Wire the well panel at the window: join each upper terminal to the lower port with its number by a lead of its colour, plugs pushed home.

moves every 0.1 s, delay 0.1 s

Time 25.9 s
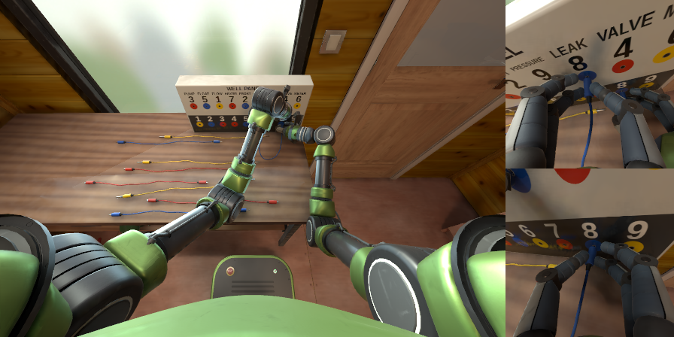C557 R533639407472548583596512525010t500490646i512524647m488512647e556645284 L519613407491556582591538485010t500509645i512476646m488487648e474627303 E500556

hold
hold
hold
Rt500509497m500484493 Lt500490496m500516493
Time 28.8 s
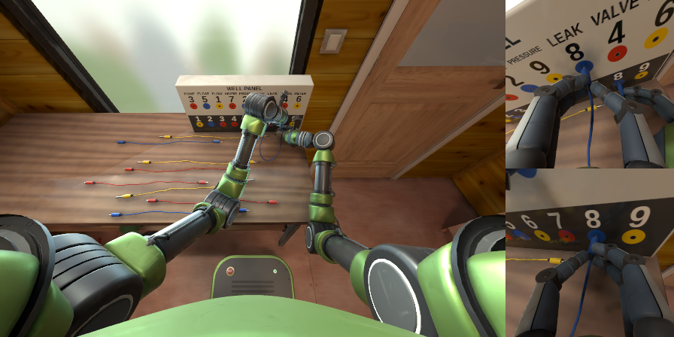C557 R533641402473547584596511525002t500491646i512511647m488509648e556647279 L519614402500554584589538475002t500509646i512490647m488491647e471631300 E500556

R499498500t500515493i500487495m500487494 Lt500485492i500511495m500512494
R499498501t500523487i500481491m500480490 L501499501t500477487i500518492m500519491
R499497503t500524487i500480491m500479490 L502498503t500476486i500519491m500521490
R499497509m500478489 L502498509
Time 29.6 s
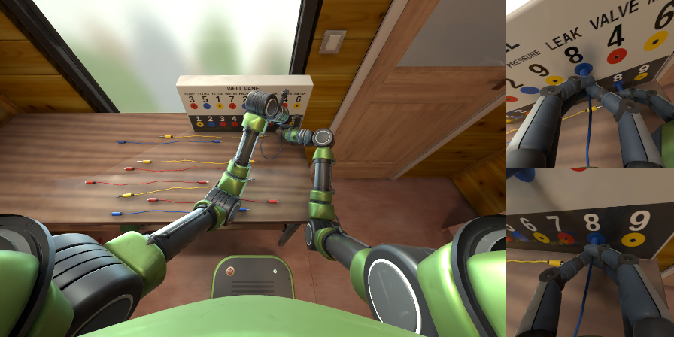C557 R533640405473548583596512524000t500496644i512501644m488509648e556646283 L519614405499555583589538475000t500503643i512498644m488491648e472629303 E500556

hold
R499498506 L499499506
R499498503 L499499502
R499498500 L499499500
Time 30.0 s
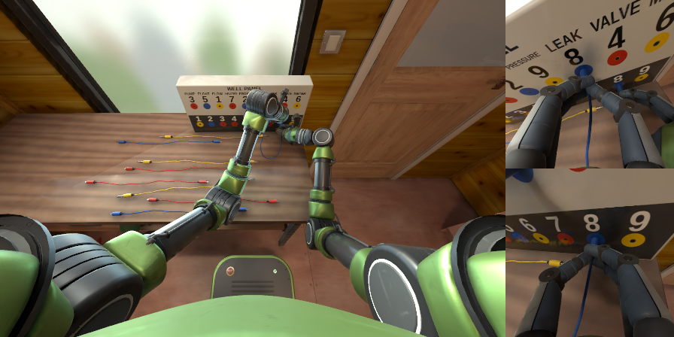C557 R533640406473549583596512524000t500496644i512501644m488509648e556646284 L519614405499556583589538475000t500503643i512498644m488491648e472629304 E500556

R499498498 L499499497
R499498498
hold
hold
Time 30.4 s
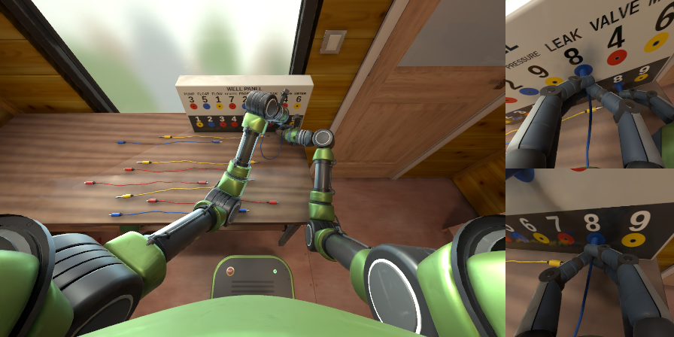C557 R533640404473548584596511524000t500496644i512501644m488509648e556647281 L519614404500555584589538475000t500503643i512498644m488491648e472630301 E500556

R499498499
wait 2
Lt500486493i500507497m500518492
Lt500492497i500502499m500513495
R499497498 L499498497m500512495
hold
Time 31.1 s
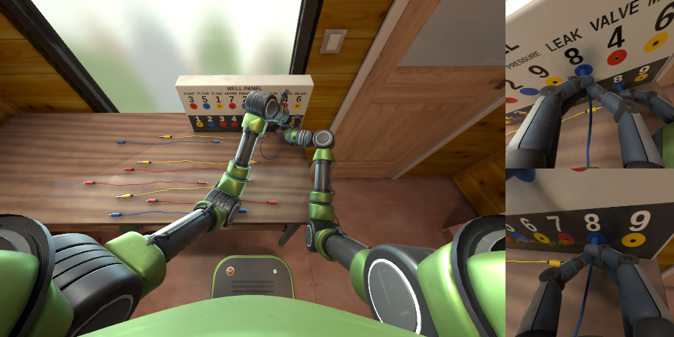C557 R533640403473547584596511524000t500497644i512501644m488509648e556647280 L519614403500555584589538475000t500504644i512497645m488490648e471630301 E500556

hold
Lt500489495i500505498m500515494
Lt500491495m500514494
Lt500488494i500506497m500516493
Lt500486493i500508496m500518492
Rt500516490i500492495m500480490 Lt500489494i500506497m500515493
Rt500502497i500503500m500493495 Lt500501498i500496500m500504496
Rt500486501i500516502m500507498 Lt500515501i500485502m500492498
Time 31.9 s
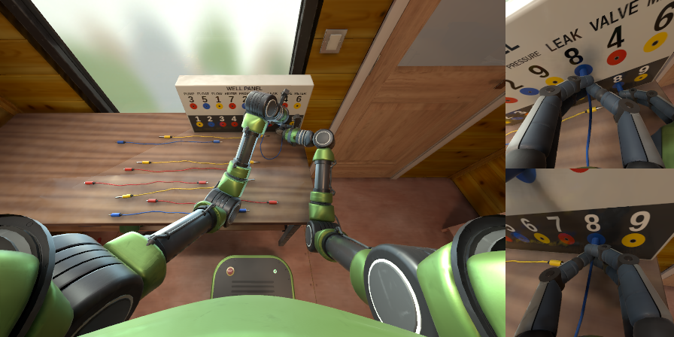C557 R533640403473547584596511524000t500497644i512502644m488510648e556647280 L519614403500554584589538475000t500503644i512497645m488490648e471630300 E500556

Rt500480502i500520503m500512499 Lt500519501i500481502m500488498
Rt500480502m500513499 Lt500519502m500487500
Rt500490501m500509500 Lt500509501m500493500
Rt500497500m500503500 Li500497500
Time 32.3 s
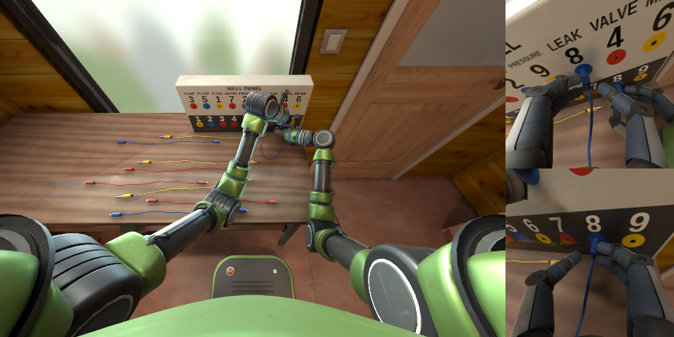C557 R533639403473547584596511525026t500477645i512520647m488521646e556647281 L519613403500554584589538475027t500523645i512479647m488479647e471630301 E500556

Rt500501500i500501500
R499499498 L499499498t500499500
R499499495 L499499495
R500495489 L499497492
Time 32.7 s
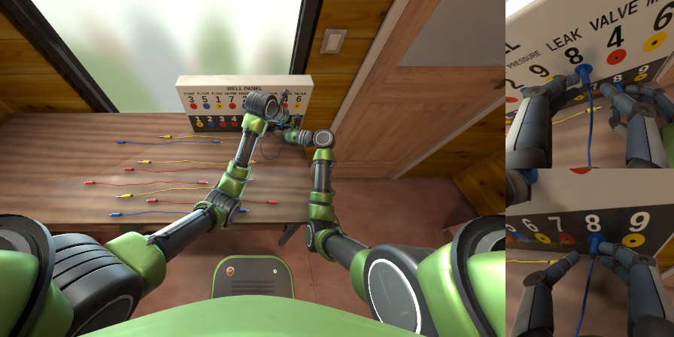C557 R533640403473547584596511525028t500477645i512522647m488522646e556647280 L519614403500554584589538475029t500524646i512478647m488478646e471630301 E500556

R501487481 L499493489
R503476469 L497487486500499500500
R504463456499501499500 L495481486499497500500
R504454445498505496500 L492478489499494500500
